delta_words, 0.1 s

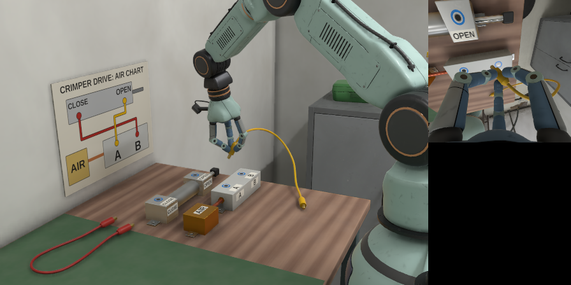R 39 427 1288, 20 97 11, 87 -23 44, 13, tips 0 -13 143, 14 6 145, -15 6 145. Base. Camera 557, -1 31 95, 100 2 0

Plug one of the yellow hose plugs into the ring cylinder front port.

R left 48 down 6 away 8 tipaway 5 ccw 1 tipright 8 close 13t500501500i492498497m509499496
